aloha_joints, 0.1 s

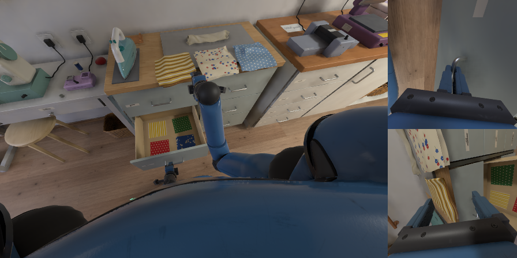R joints -16 16 137 -13 -99 -83, 562 -130 891, 82 0 -57, -57 0 -82, 90. L joints -53 -28 100 -44 -51 -15, 327 87 457, 69 -2 -73, 73 1 69, 10. Torso joints 427. Base. Camera 94 -15 1334, 46 -11 -88, -23 -97 0
[-0.930, -0.481, 1.739, -0.768, -0.894, -0.254, 0.10, -0.278, 0.275, 2.400, -0.226, -1.726, -1.442, 0.95, 0.427, 0.000, 0.000, 0.000]

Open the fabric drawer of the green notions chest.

[-0.956, -0.493, 1.754, -0.748, -0.931, -0.265, 0.00, -0.278, 0.275, 2.401, -0.227, -1.727, -1.442, 0.95, 0.427, 0.000, 0.000, 0.000]
